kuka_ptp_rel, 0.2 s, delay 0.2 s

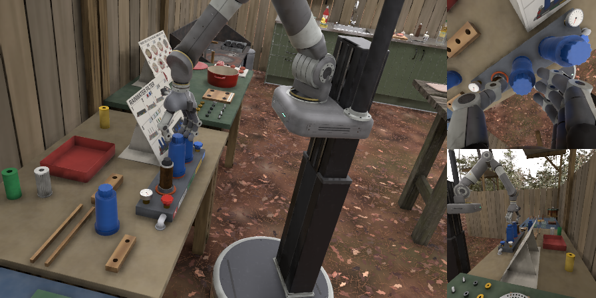R joints -25 35 -31 121 23 38 108, 515 -9 209, 0 0 -100, -83 -56 0, 57, tips 0 -41 176, 30 39 178, 0 39 178, -30 38 178. Torso joints 932. Base. Camera 595 1159 813, -19 -86 -48, -98 15 12

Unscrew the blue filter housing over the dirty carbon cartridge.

PTP_REL {A1 -4.81, A2 2.46, A3 -6.00, A4 -0.01, A5 5.46, A6 3.01, A7 17.19}
GRIP(56.5)
